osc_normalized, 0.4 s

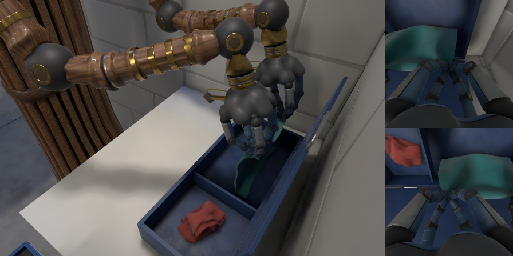R 782 15 204, 37 -2 -93, 69 67 26, 8, tips 0 -13 179, 14 0 178, 0 14 179, -14 0 178. L 792 206 203, 37 -2 -93, -62 74 -26, 6, tips 0 13 179, 16 0 178, 0 -13 178, -14 -1 180. Base. Camera 879 -431 667, -40 61 -68, 83 56 1

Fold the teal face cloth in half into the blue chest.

[-0.290, 0.011, -0.262, 0.009, 0.144, 0.001, 1.00, 0.000, 0.000, 0.000, 0.000, 0.000, 0.000, 0.000, 0.000, 0.000, 0.000, 0.000, 0.000, -0.291, 0.013, -0.261, 0.012, 0.153, 0.001, 1.00, 0.000, 0.000, 0.000, 0.000, 0.000, 0.000, 0.000, 0.000, 0.000, 0.000, 0.000, 0.000, 0.000, 0.000, 0.000]
